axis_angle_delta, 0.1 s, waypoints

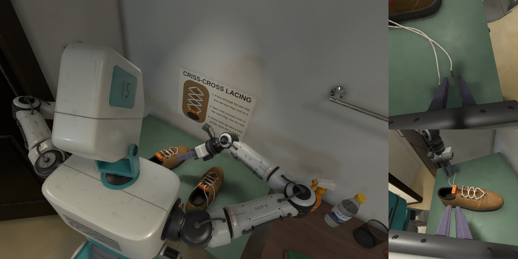R 381 -53 174, -8 70 -71, 88 -28 -39, 12. L 374 304 13, 0 -1 -100, -94 33 0, 26. Base. Camera -180 -269 924, 70 21 -68, 37 -92 9

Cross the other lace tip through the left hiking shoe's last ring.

right position: 0.0 0.0 0.0; rotation: -0.13 -0.62 0.77 0.2
left position: 0.0 -0.1 0.1; rotation: 0.39 0.05 0.92 0.8
base: 0.0 0.0 0.0
